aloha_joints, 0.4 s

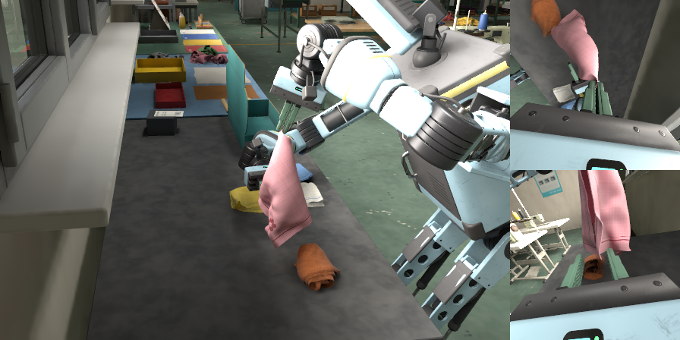R joints 80 12 -59 76 124 -51 -74, 518 128 148, -16 98 -11, 99 17 1, 42. L joints 134 44 -77 99 102 -91 129, 531 175 344, 26 -26 -93, 89 -30 34, 3. Torso joints 399. Base. Camera 792 1245 710, -17 -90 -40, -98 18 2
[2.346, 0.760, -1.338, 1.729, 1.774, -1.593, 2.250, 0.02, 1.402, 0.213, -1.026, 1.325, 2.167, -0.896, -1.292, 0.38, 0.399, 0.000, 0.000, 0.000]

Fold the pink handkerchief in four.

[2.347, 0.759, -1.338, 1.728, 1.775, -1.593, 2.252, 0.00, 1.401, 0.161, -1.038, 1.301, 2.137, -0.866, -1.283, 0.38, 0.399, 0.000, 0.000, 0.000]
